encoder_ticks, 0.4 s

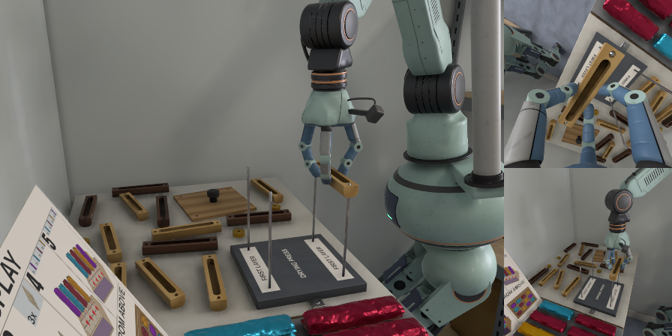R joints -58 18 103 -7 56 39, 233 393 193, -5 -1 -100, 92 39 -5, 33, tips 0 -25 147, 20 13 146, -20 13 147. Torso joints 248. Base. Camera 264 1160 444, 13 -94 -31, -99 -14 0
1390,2256,3223,1968,2683,2487,33,0,-25,147,20,13,146,-20,13,147,248,0,0,2048

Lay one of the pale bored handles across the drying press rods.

1405,2333,3272,1954,2556,2493,18,0,-7,139,15,1,142,-14,1,142,248,0,0,2048
